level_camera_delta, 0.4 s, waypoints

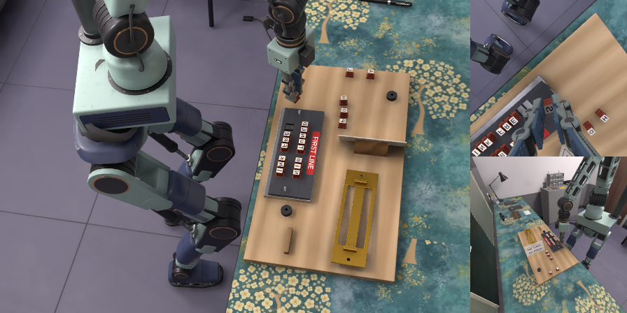R 11 1157 916, 0 100 1, 62 -1 79, 13. Camera 1270, -9 84 54, 99 11 0

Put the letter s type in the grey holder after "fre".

R486506456500596500496
